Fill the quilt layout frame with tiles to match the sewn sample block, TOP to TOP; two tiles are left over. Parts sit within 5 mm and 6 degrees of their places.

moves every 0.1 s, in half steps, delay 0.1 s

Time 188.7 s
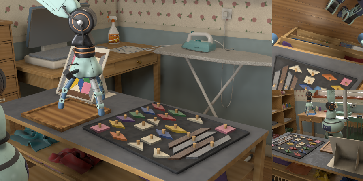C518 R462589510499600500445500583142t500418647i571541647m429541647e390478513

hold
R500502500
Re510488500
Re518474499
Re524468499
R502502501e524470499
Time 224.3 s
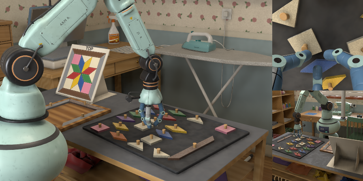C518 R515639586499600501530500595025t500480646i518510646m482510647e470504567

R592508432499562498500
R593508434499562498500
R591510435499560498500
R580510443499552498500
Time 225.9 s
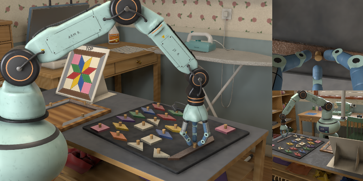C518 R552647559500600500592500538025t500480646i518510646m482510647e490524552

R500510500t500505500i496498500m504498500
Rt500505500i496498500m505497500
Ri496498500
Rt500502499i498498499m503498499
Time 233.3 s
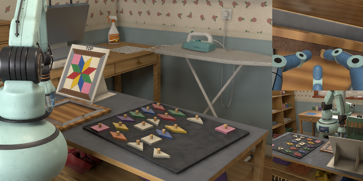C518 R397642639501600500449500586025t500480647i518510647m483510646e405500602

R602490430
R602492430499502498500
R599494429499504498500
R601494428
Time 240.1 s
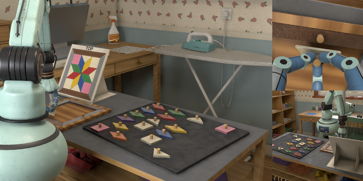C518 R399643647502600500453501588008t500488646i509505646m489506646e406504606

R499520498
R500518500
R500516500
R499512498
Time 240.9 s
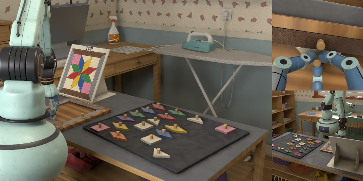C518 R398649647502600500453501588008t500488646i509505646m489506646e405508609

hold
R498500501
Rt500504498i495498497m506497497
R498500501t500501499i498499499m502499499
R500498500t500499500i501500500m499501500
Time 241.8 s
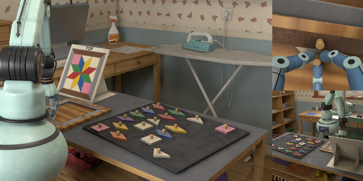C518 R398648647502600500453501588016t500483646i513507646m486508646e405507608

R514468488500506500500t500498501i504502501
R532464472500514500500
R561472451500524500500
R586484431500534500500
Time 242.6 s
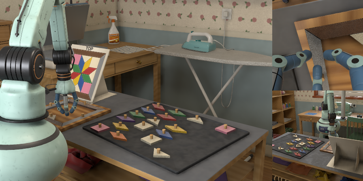C518 R424639626500600500488500599024t500480647i518510647m482510647e420495596

R593496424499540498500
R596496424499540498500
R596496424499540498500
R596498424499540498500
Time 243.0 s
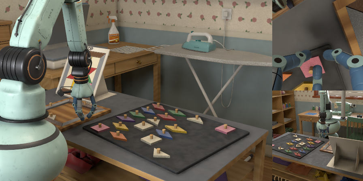C518 R445638609500600500519500598025t500479647i518510647m482510647e433492587

R598500423499538498500
R598500423499538498500
R598502423499540498500
R599504422499540498500
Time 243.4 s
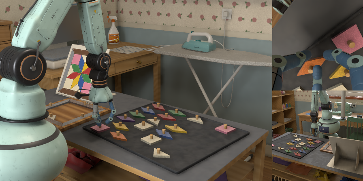C518 R469638590500600500551500586025t500479647i518510647m482510647e450491575

R598504423499540498500
R598506423499540498500
R599508422499540498500
R598510420499540498500
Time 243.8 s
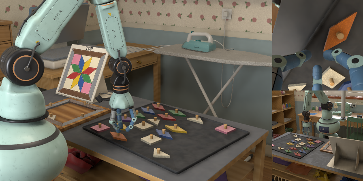C518 R490639573500600500574500567025t500479647i518510647m482510647e462494563

R598510423499538498500
R594510425499538498500
R584508432500534500500
R571508445500528500500
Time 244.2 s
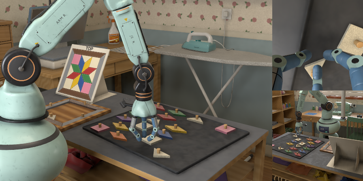C518 R508641558500600500589500546025t500479647i518510647m482510647e470498555

R554506459497522500500
R535504473497514500500
R518502487499508498500
hold
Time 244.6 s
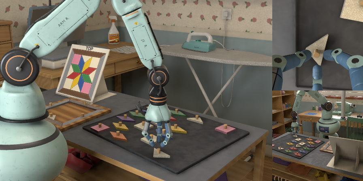C518 R518642550499600500595501533025t500479647i518510647m482510647e476503549

hold
hold
R499514498
R497528495
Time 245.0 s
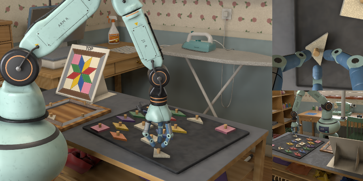C518 R518643550500600500595500532025t500479647i518510647m482510647e477503549

R498530497
R499524498t500506500i495498500m505498500
R500516500
R500508500t500506500i495497500m505497500
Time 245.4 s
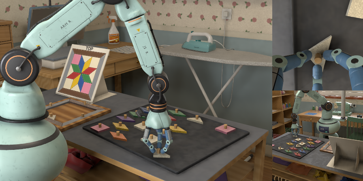C518 R518648549500600500595500532020t500482647i516509647m484509647e479506549

R500504500t500501499i499499499m501499499
Rt500505498i495497497m505497497
Rt500503500i498499500m502499500
Rt500503499i496498499m504498499
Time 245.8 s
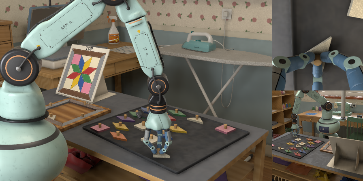C518 R518649549500600500595500532010t500487646i511507646m489507646e480507549

Rt500505498i493496497m507496497
Rt500505497i492495496m508495496
R500498500t500506498
R500492500
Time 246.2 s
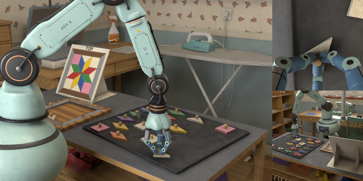C518 R518649549500600500595500532008t500488646i510506646m490506646e480507549

R500484503
R490468514t500505497
R479454529500498500500
R457460560
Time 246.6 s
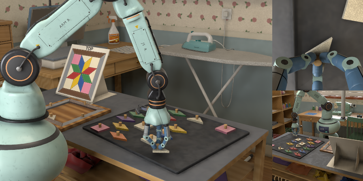C518 R516642552500600500594500533008t500488646i510506646m490506646e475502551

R439474590500496500500
R429486604
R426490607503496500500
R428494605503496500500
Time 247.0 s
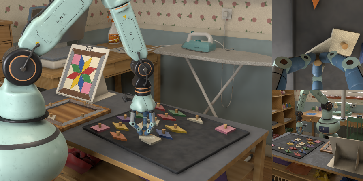C518 R503638571501600499594500535008t500488646i510506646m490506646e467497559

R428496605501496502500
R429496607501496502500
R429496607501496502500
R428498605501496502500
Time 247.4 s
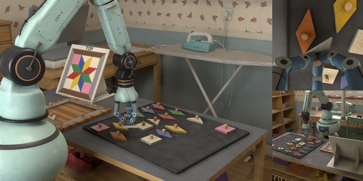C518 R487637594501600499593499538008t500488646i510506646m490506646e457495572

R426500607502496503500
R427502608504496502500
R429502607503496500500
R427502608501496502500
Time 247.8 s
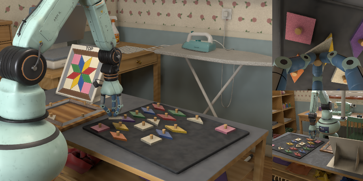C518 R471637618501600500591499541008t500488646i510506646m490506646e448496584

R427504608501496502500
R429504607501496502500
R429504607501496502500
R427506608501496502500
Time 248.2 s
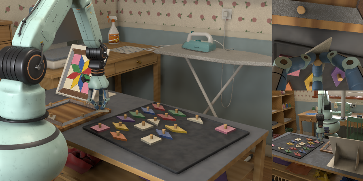C518 R455638641501600499590500543008t500488646i510506646m490506646e438501596

R426508607501496502500
R429508607503496500500
R431508603503496500500
R438508593501496502500
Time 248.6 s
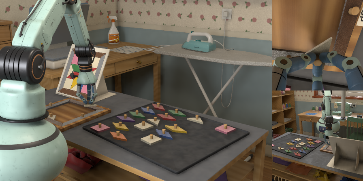C518 R439639665501600499589499546008t500488646i510506646m490506646e428509607

R448506579t500505498i492496496m508496496
R462504557503498500500
R475502537503498500500
R487502519
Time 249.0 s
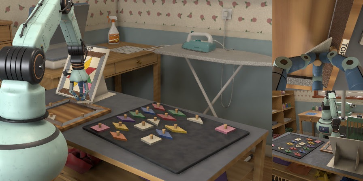C518 R428640680501600500588500548008t500488646i510506646m490506646e421520615

hold
hold
hold
hold
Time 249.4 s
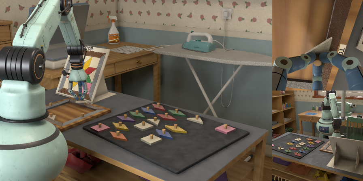C518 R427641681500600500588500548008t500488646i510506646m490506646e420520615

R502502496500496500500
R501504492497494500500
R500510493497496500500
R499518498500498500500
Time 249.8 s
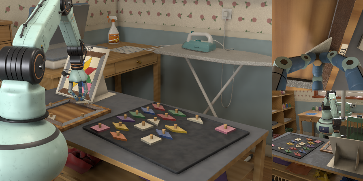C518 R428641680501600499587500550008t500488646i510506646m490506646e421520615

R500520500
R500520500
R500518500
R500516500
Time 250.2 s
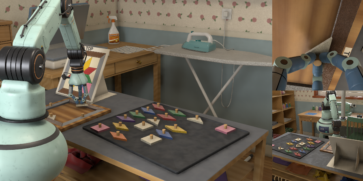C518 R427646680501600499586500551008t500488646i510506646m490506646e421523617

R501512502
R502510503
hold
R501504502
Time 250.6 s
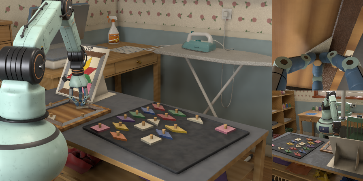C518 R428648680501600499586500551008t500488646i510506646m490506646e421525618

hold
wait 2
R500498500t500502499i496498498m504498498
Rt500501500i499500500m501500500
R500496500t500498500i502501500m498501500
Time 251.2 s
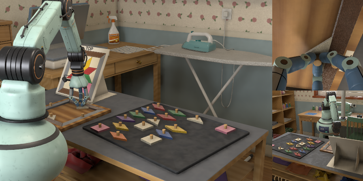C518 R428648680501600499586500551008t500488646i510506646m490506646e421525618

R500494500t500496500i504502500m496502500
R500486500t500493500i506503500m494504500
R503478498t500493500i506503500
R516468488500506500500t500496500i504502500
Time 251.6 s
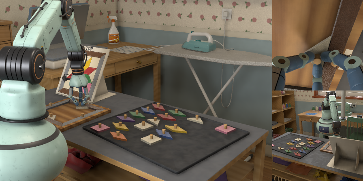C518 R428646680501600499586500551019t500482646i515508646m485509646e421523617

R534464471500516500500
R561470447500528500500
R584482428500538500500
R595490420498542501500
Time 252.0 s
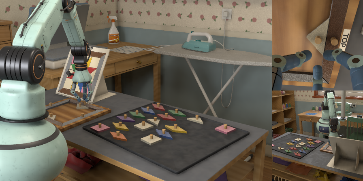C518 R436640674501600500592499540024t500480646i518510646m483510646e425516612

R597492419498544501500
R595494420499544498500
R595496420499544498500
R595500420500542500500
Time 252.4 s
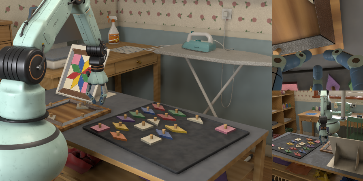C518 R457638657500600500600500508025t500480646i518510646m483510646e437509603

R595504420500542500500
R595506420499544498500
R595508420499544498500
R595510420499542498500
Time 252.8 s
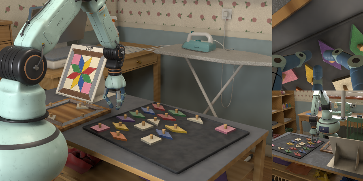C518 R481639636500600500596500471025t500480646i518510646m483510646e452506592

R592512422500542500500
R583512431500538500500
R569510441499530498500
R549506458499522498500
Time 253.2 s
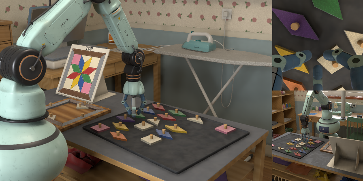C518 R498641622499600501584501446025t500480646i518510646m483510646e460508586

R534504471499516498500
R517502486
R505502497
R501500502500500500500
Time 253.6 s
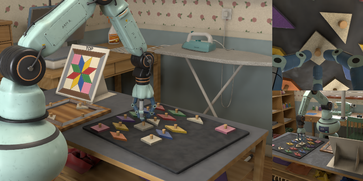C518 R506642615500600500577500436025t500480646i518510646m483510646e465509583

hold
R500500500
R498502501
R498514501
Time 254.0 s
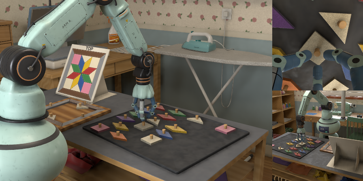C518 R506642615500600500577500436025t500480646i518510646m483510646e465509583

R498526501
R498528501
R499524498t500504500i496498500m504498500
R499516498
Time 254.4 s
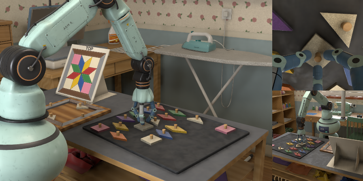C518 R506647615500600500577500436024t500480646i518510646m483510646e466512584

R500510500t500504500m504497500
Rt500504500i496498500m504497500
Rt500504500i496498500m504498500
Rt500501500i499500500m501500500
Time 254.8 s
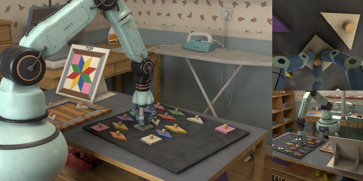C518 R506649615500600500577500436014t500485646i513507646m487507647e467514585

Rt500503499i496498498m505497498
Rt500506497i492496496m509495495
hold
hold
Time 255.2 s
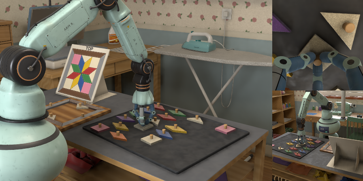C518 R506649615500600500577500436008t500488646i511506646m490506646e467514585

R500494500t500505498
R498484501m506496497
R489466508
R474454519498498501500
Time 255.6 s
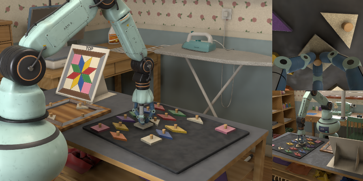C518 R505647615500600500577500436008t500488646i511506646m490506646e466513585

R446460541498496501500
R421472561500494500500
R409484572500494500500
R407490573500494500500
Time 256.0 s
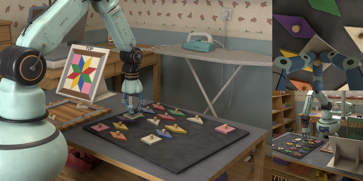C518 R489638628500600500579499439008t500488646i511506646m490506646e455505589

R405496573500494500500
R406498572501494502500
R406502572500494503500
R406504572500494503500
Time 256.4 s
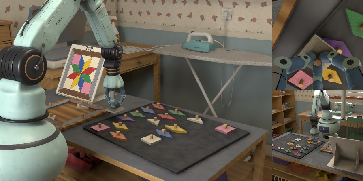C518 R471638642501600499582499443008t500488646i511506646m490506646e446505595

R405506573501494502500
R406508572501494502500
R418510564501494502500i494495497
R434510552501494502500
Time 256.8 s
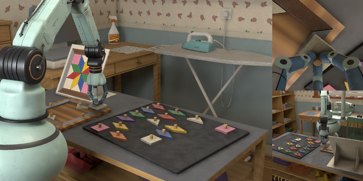C518 R448640659500600499585499447008t500488646i511506646m490506646e433510606

R451506538
R467504526
R485500513
R497500502
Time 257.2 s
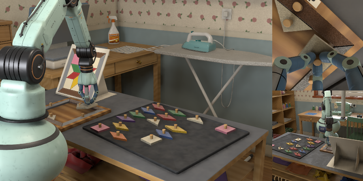C518 R440641665500600499585500448008t500488646i511506646m490505646e429512609

hold
R500500500
hold
R494502499
R492506496500504500500
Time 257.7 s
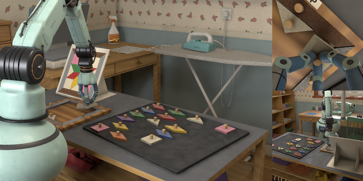C518 R440641665500600499585500448008t500488646i511506646m490505646e428512609

R495512496
R497518500
R500522500
R501520502
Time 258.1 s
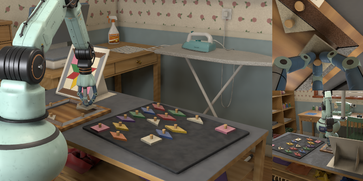C518 R439643665500600499585500447008t500488646i511506646m490505646e428514610

R501518502
R500516500
R503512500
R506508501
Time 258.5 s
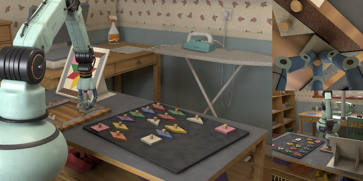C518 R439647665500600499585500447008t500488646i511506646m490505646e428517611

R506506501
hold
R503502500
hold
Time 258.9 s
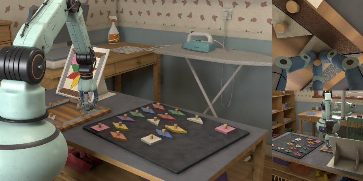C518 R440649665500600499585500447008t500487646i511505646m490505646e429518612

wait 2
Rt500504498i495498497m504498498
Rt500502499i498499499m501499499
R503498500t500499500i501501500m499501500
R503496500t500497500i503502500m497502500
R500494500t500495500i505503500m496503500
R500486500t500494500i505503500m494504500
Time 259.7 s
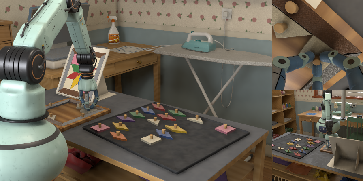C518 R441648665500600499585500447013t500484646i512506646m488506646e429518612

R502478499500498500500i504503501
R514468492500490500500t500498500
R531462485500480500500
R556470472500464500500i501501500
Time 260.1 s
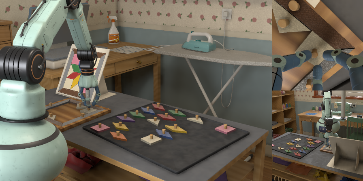C518 R443643664500600499587500451024t500479646i517510646m483510646e429514610

R575482464502450499500
R584490460502444499500
R586492459500444500500
R584494460499444498500
